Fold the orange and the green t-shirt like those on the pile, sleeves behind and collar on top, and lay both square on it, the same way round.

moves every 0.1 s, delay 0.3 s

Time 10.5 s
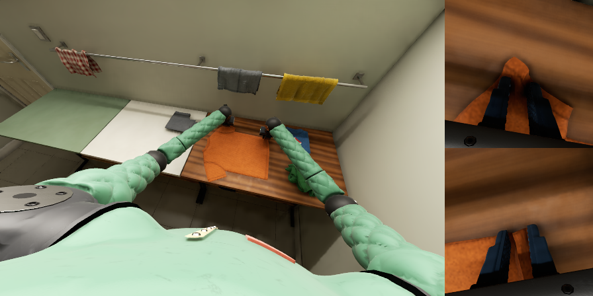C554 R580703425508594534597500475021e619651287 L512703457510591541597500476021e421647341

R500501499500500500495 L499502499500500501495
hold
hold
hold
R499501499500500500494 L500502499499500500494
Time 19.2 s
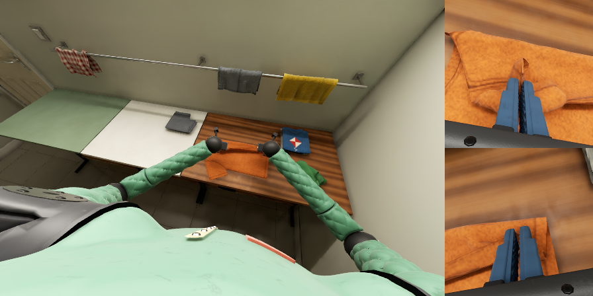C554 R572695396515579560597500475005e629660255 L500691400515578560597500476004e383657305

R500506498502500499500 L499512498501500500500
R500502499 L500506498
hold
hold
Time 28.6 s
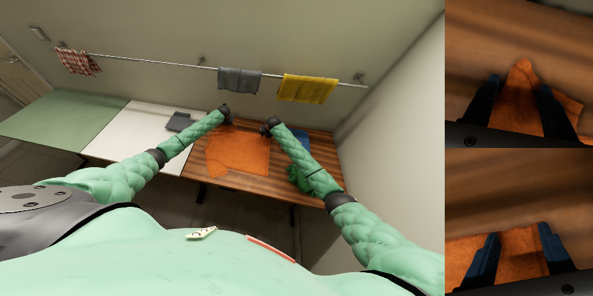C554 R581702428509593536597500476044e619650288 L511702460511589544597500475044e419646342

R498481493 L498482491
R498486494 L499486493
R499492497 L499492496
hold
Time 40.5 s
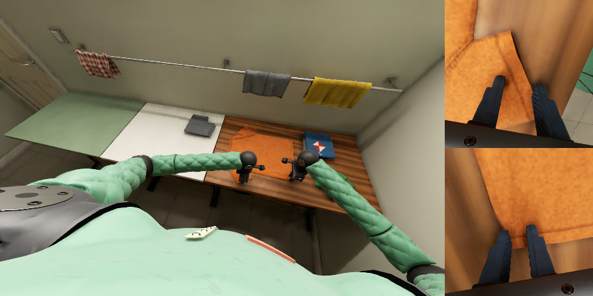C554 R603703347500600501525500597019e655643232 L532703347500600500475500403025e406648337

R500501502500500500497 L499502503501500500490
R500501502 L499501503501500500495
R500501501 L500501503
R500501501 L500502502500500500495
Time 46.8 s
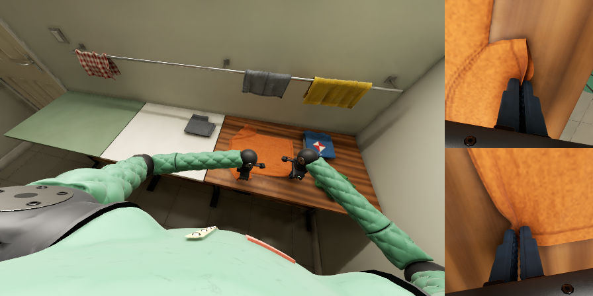C554 R604703349500600500525500597005e655643233 L532703348500600500476500403003e407648338

R496498487 L496498487
R496498485 L496498485
R495499484 L495499483
R495499483 L495499483
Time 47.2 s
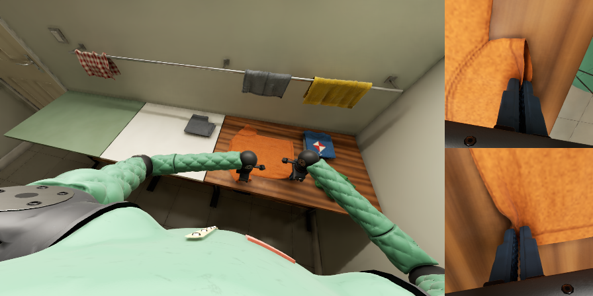C554 R603702345500600500525500597005e656642231 L531702345500600500475500403003e406648337

R495499484 L495498484
R496499486 L496499485
R497498490 L497499489
R498499493 L497499492
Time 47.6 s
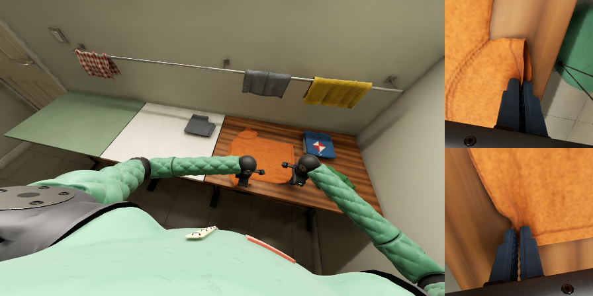C554 R601702338500600500525500597005e657641226 L530701338500600500476500403003e404649335

R499499496 L498499496
hold
hold
hold
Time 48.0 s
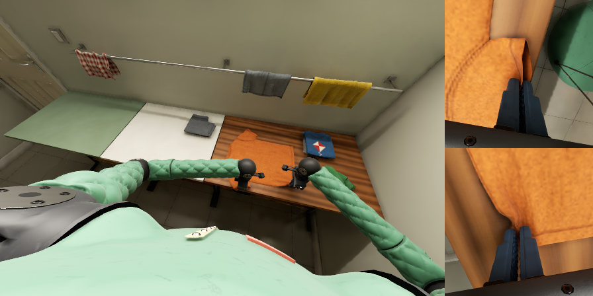C554 R600702335500600500525500597005e658640223 L528701334500600500475500403003e403650333

hold
R499497500499500500500 L499494500499500500500
R499495500 L499488500498500500500
R499494500498500500500 L500485502498500500500
R499494500497500501500e496504507 L500484504498500500500
R499493501497500501500 L501482506497500501500
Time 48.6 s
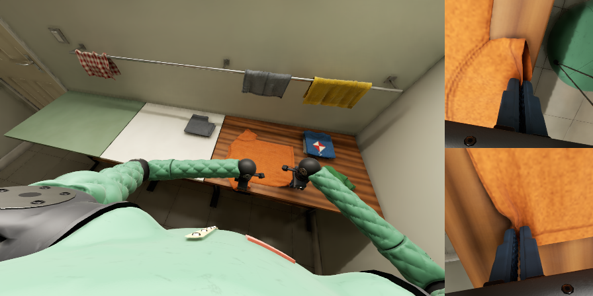C554 R600702335500600499525501597005e658640223 L529701334500600500476499403003e403650333

R500492502497500500500 L501481508497500501500
R500491503497500500500 L502480511497501501500
R500492505497500501500 L503481515497500500500
R500492506496500501500 L503482518496500501500
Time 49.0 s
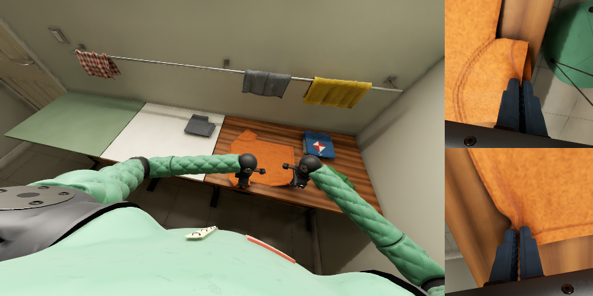C554 R600699335499600496525504597005e658641225 L529694336499600496476496403003e404648336

R500492506496500501500 L504482521496500501500
R501492507497500501500 L505484525497500501500
R501492508497500501500 L505486526497500501500
R501493508496500501500 L506488529496500501500
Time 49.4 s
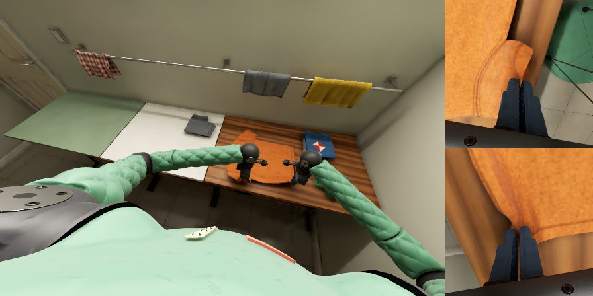C554 R601696337498600491525510596005e657641229 L531686342498600491475490404003e407646340

R501494509496500501500 L506492529496500500500e512481523
R501496509496500500500 L506495531497500500500e510474528
R501497509496500500500 L506498532497500501500e513480522
R502498508496500501500e497499518 L506502530496500501500e516490513
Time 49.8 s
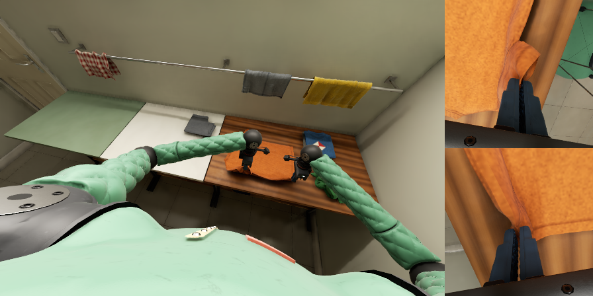C554 R601694341496599485525515596005e657641234 L534681354496599485476484404003e412642346

R502499508496500501500e500496519 L506505527496500500500
R501500507497500501495e501494519 L505507524497500500500
R500501506497500501500e501494518 L504510522497500501500
R501501506497500501500e501494518 L503513519497500501500
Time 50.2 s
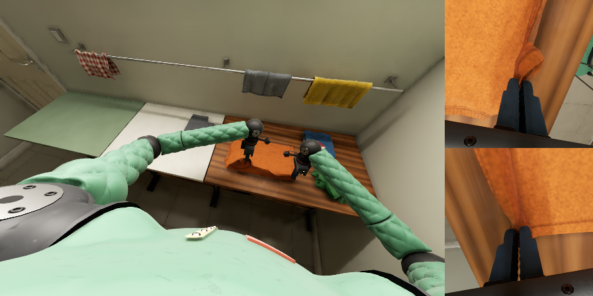C554 R602693344495598479524522595005e655641240 L537680367494598479476478405003e416634354

R500503504496500500500e501495517 L503514516497500501500
R500503503497500500500e501495516 L503514513497500500500
R500503502497500501500e500495514 L501514510497500500500
R500503501497500501500e498498512 L500514506498500501500
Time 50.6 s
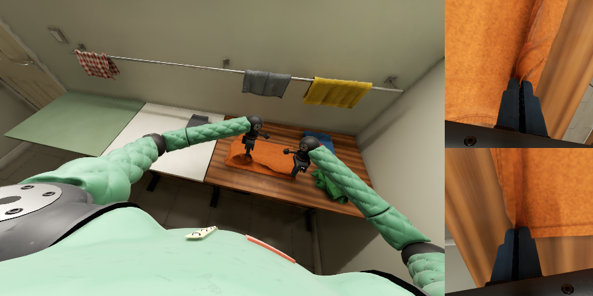C554 R603694348493596474524527593003e657638246 L539685377493596474476473407003e421633356

R500503501498500501500 L500513504498500501500
R499502501498500500500 L500512502498500500500
R499502500498500500500 L500510501498500500500
L499506500
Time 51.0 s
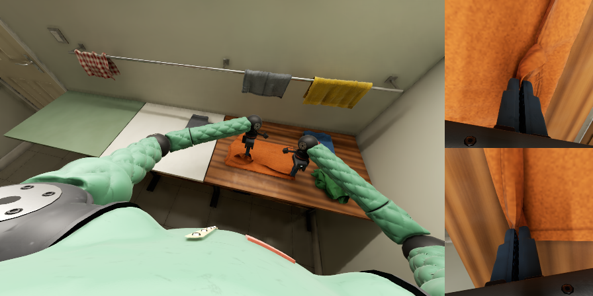C554 R604697349492595469524532592003e658636249 L540692382492595469476468408003e425634356

hold
hold
hold
hold
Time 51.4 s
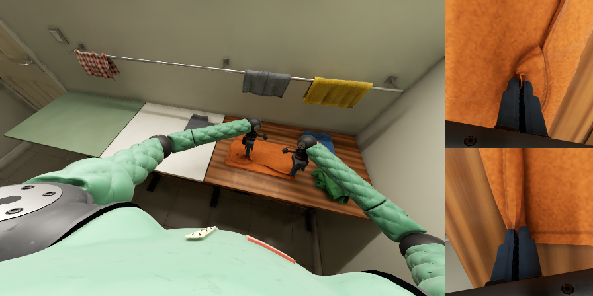C554 R604698349492594467523534591003e657637251 L541697382492594467477466409003e427635355

hold
R499499501 L499500501
R499500502 L500501503
R500501503 L501502505
R500502504 L501503506
R500502505 L501502506
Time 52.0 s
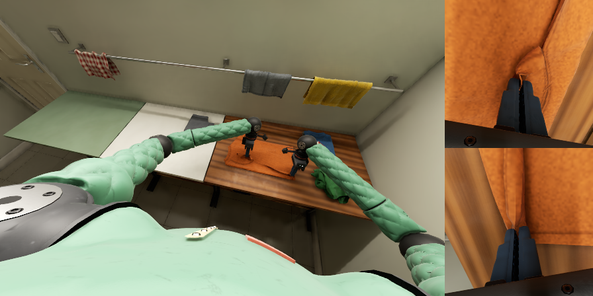C554 R604698349492594467523534591003e657637251 L541697383492594467477466409003e427635355

R500501504500500500510 L500501506500500500510
R501500503500500500504 L500500504500500500505
R500499502500500500506 L500500502500500500509
R500499502 L500499502
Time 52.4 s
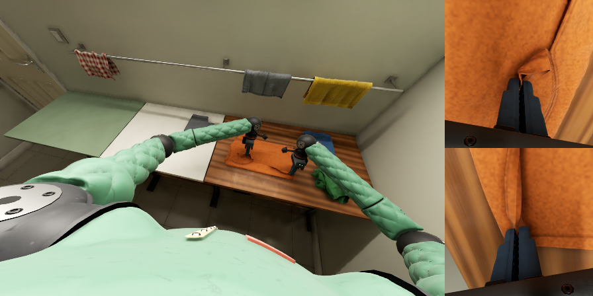C554 R604699351491594467523534591003e656637252 L541699385492594467477466409003e429635355

R500499502500500500511 L499499502500500500514
R500498502 L499499502
R500498503 L500499503
R501498506501500499500 L501498506502500499500
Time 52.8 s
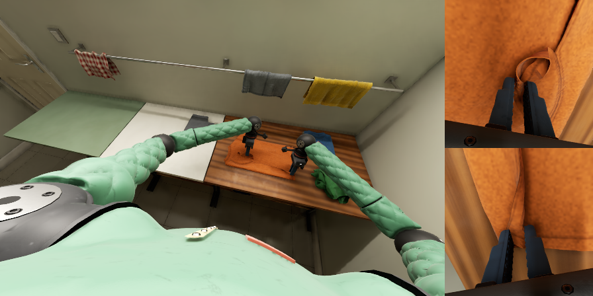C554 R604700353491594467523534591015e656637253 L542699387491594467477465409014e431634356

R501499509503500499500 L501498509503500499500
R502498512504500499500 L502499513503500499500
R502498513504500499500 L503499514504500499503
R501498511503500499500 L502499512504500499500
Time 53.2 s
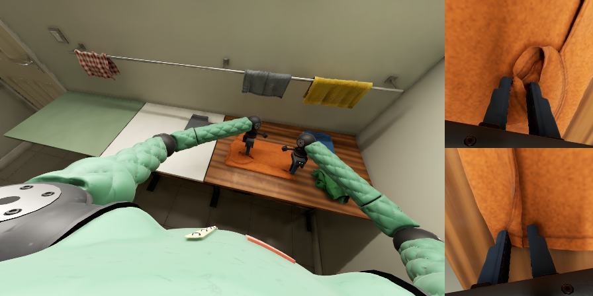C554 R605700355492594467523534591021e655637255 L542699389492594467477466409020e431634356

R501499508503500499500 L501498509
L500498504
R500498501 L500498500501500500500
hold
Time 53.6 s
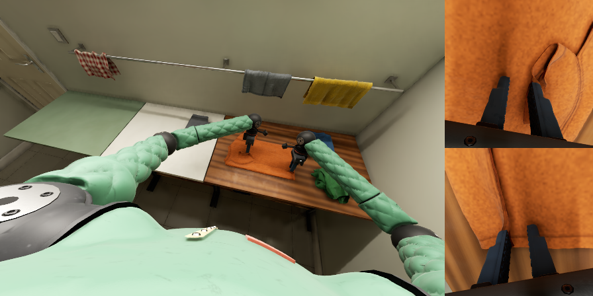C554 R606700360493596472524529593021e655637257 L544700395493596472476471407023e433633357

L499498499
hold
hold
R499497502501500500503 L499497501501500499500
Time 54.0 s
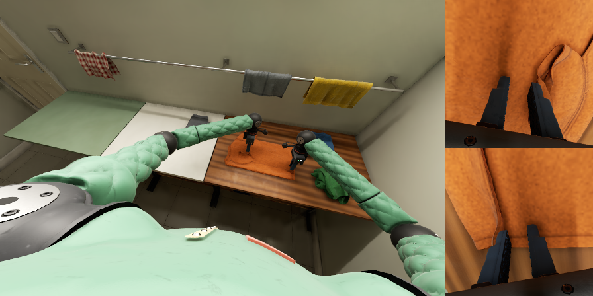C554 R607700361493596473524527593021e655637257 L544699396493596473476472407023e433632358

R500495505502500499500 L500495504503500499500
R502491509504500499500 L501492508505500498500
R503489513506500499500 L502490510507500498503
R504488517507500498500 L501489513509500498500
R505487519507500498500 L502489515509500498504
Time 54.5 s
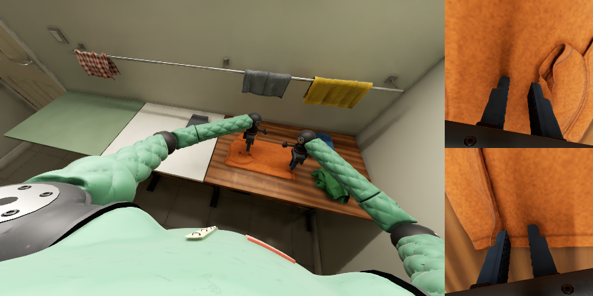C554 R607699362494597475524526594024e655637258 L544699397494597475476474406023e433632358

R505487520507500498500 L503489517509500498500
R505489520507500498503 L503489518509500498500
R504492520506500499500 L503491517508500498500
R505493519505500499500 L503494516507500498500
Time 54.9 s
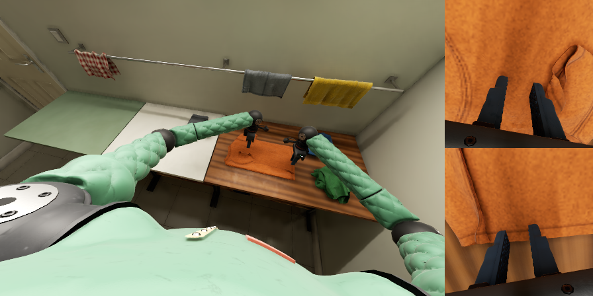C554 R609695370496599484524517596024e655635260 L546695403497599487475486404027e431630360

R505497517504500499500 L503498516506500498500
R504500518503500499500 L504500518505500498503
R504502519502500499500 L505502520505500499500
R505503520502500499500 L505504521505500499504
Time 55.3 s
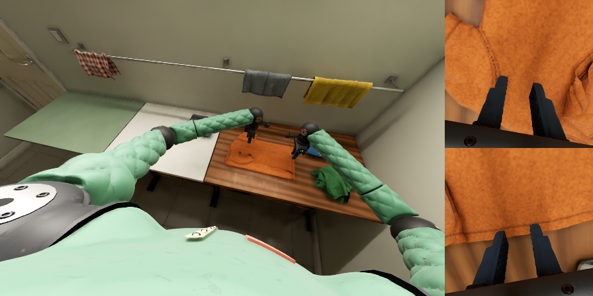C554 R612692378498600492525508597027e655634263 L548692410500600498475498403027e431627361

R505505520503500499500 L504505522504500499500
R505506519 L505505522504500499500e518494505
R504506518502500499500 L505505522504500499500
R503506518 L504505521504500499500
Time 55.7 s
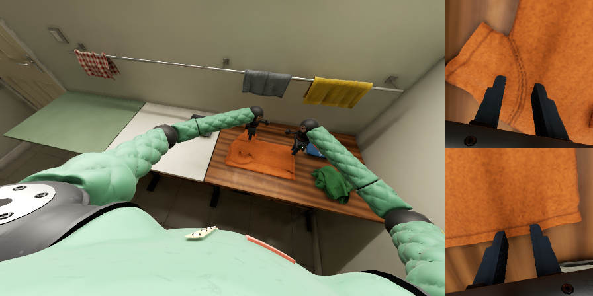C554 R614693387499600496525504597027e653634268 L550693419501600506475506403031e434626362

R503506515502500500500 L504505518503500499500
R503504512 L504504514502500499500
R502502509 L502502510502500499500
R501501505501500499500 L500501506
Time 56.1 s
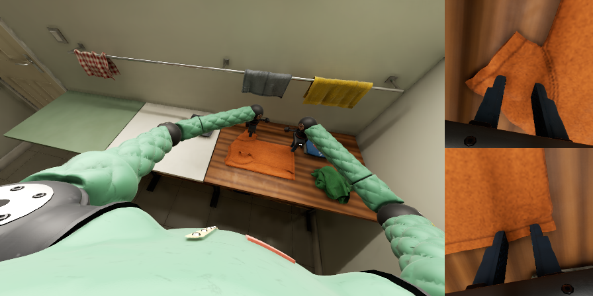C554 R617697395500600498525502597027e650634273 L552696429503599511475511404031e439624364

R500500502 L499499503
hold
L499498499
hold
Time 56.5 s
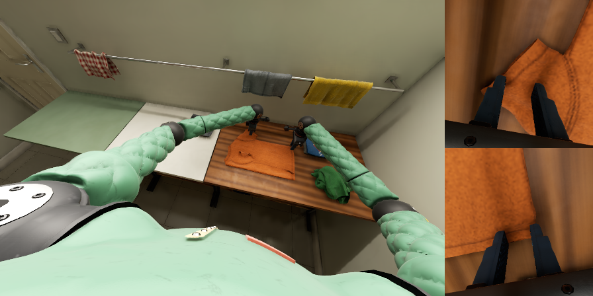C554 R618699399500600500525500597027e648634276 L554698434504599513475514404031e442624364

hold
R499499499 L499500500499500500500
R499501499 L498502501498500501500
R499504500 L498504501496500501500
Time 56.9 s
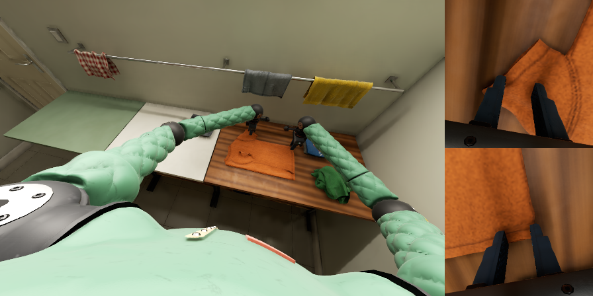C554 R618699400500600500525500597027e648634276 L554698434504599513475514404031e443624364

R500506501 L498506502494500501500
R500506501 L497507502494500501500
R500506500 L496507502494500501500
R499504499 L496506501495500501500
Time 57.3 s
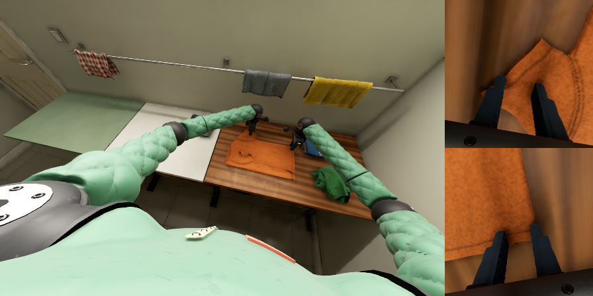C554 R618701400500600500525500597027e647634276 L554700435502600509475509404031e445624364

R499502499 L498503500497500501500
hold
R499501499500500500497 L498501499500500500496
L498501498
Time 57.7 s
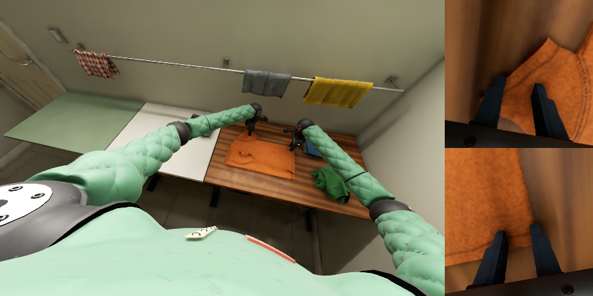C554 R618703400500600500525500597027e646635276 L553703436501600501475501403031e449623364

R498501497500500500490 L498501497500500500490
R498501496 L498501496
R498501496500500500497 L498501496500500500495
R498501496 L498501496
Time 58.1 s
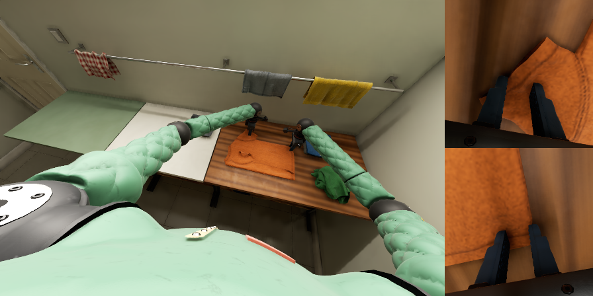C554 R619703400500600500525500597017e646635277 L553703436500600500475500403020e450623364

R498501496500500500496 L498501495500500500495
R498501496 L498501495
R499501496500500500497 L498501495500500500496
R499501496 L498501495
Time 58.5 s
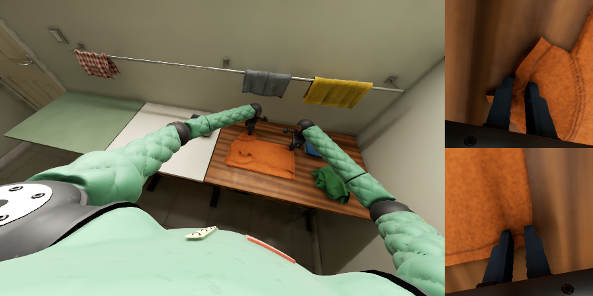C554 R618703399500600500525500597011e647635276 L553703435500600500475500403011e449624364

R499501496 L498501495
R499501496
L498501498
hold
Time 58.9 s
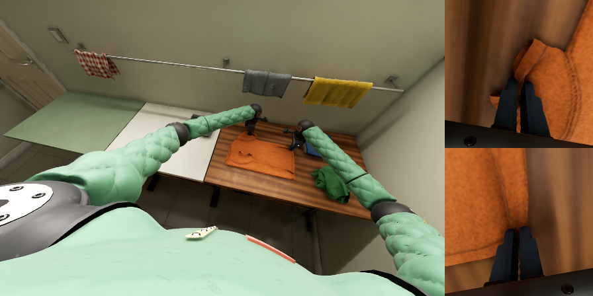C554 R618703398500600500525500597005e647636275 L552703433500600500475500403006e448624364

R499501498499500500495
hold
L498501498
hold
hold
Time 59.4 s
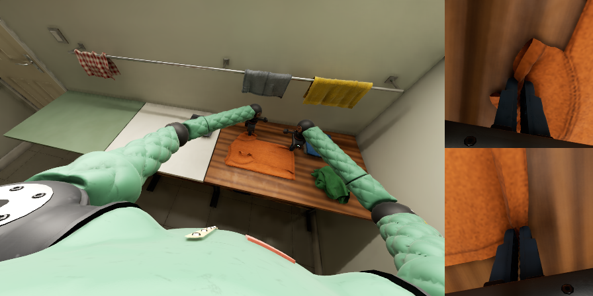C554 R618703398500600500525500597005e647636275 L552703433500600500475500403006e448624364

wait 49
R499499498506500498500 L498497498505500499500
R499497498511500497500 L498492497510500498500
R498494497513500497500 L498487496512500497500
R498492497512500497500 L498484494512500497495
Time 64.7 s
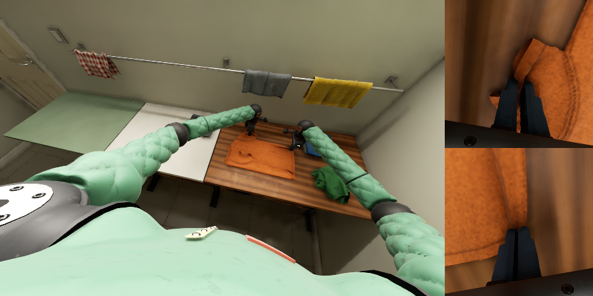C554 R618703398500600501525499597002e647636275 L552703433501600501475501403006e447624364

R499492496511500497500 L497483493512499497500
R498491496511500498500 L498482491511500497500
R498491495511500498500 L497482490510500497500e486498500
R498491494510500497500 L496481487510500497500
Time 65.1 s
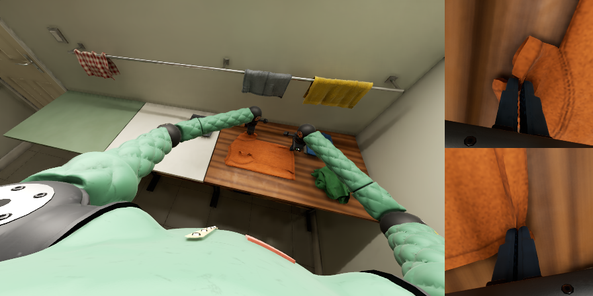C554 R618701397505598518524481595002e651636266 L552698431505598519475519405003e438625363

R497491493509500497500 L495481483509500498500
R497491492509500498500 L494483480508500498500
R497491490508500498500 L494484478508500498500
R497491489508500498500 L493485475508500498500
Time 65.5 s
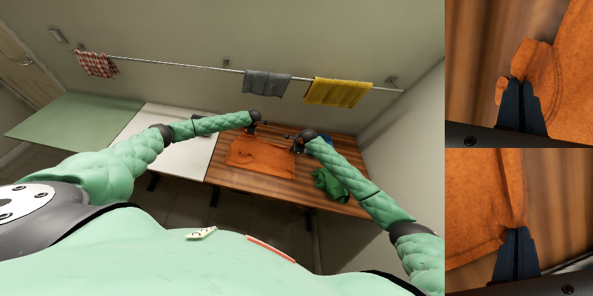C554 R617698395509594533523466591002e654637258 L550690426509594534477535409003e429625363

R497491489508500498500 L493486472507500498500
R496493488507500498500 L492488471507500498500
R496493487506500499500 L492491470506500499500
R496495487506500499500 L492495470506500499500
